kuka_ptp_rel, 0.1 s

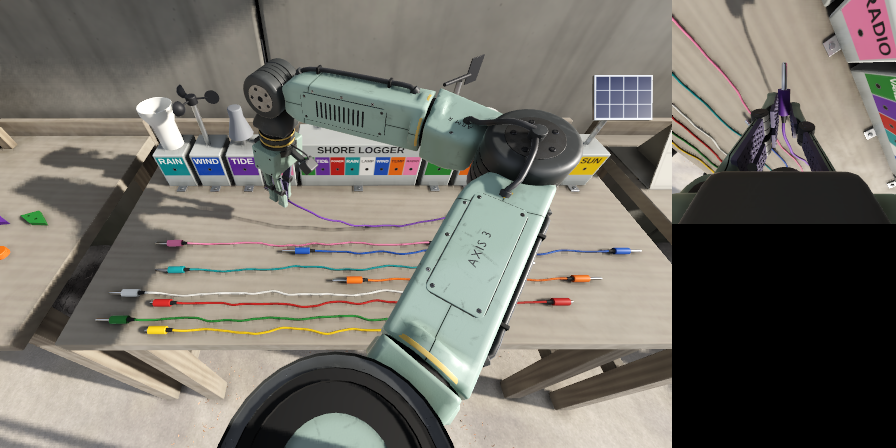R joints 43 103 -88 107 102 -83 8, 709 118 93, 6 9 -99, 83 -56 0, 13. Torso joints 619. Base. Head 0 50. Camera 233 0 563, 64 0 -77, 0 -100 0

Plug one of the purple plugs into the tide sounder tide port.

PTP_REL {A1 -1.53, A2 0.64, A3 -0.48, A4 -0.59, A5 -0.04, A6 0.15, A7 4.89}
GRIP(0.0)
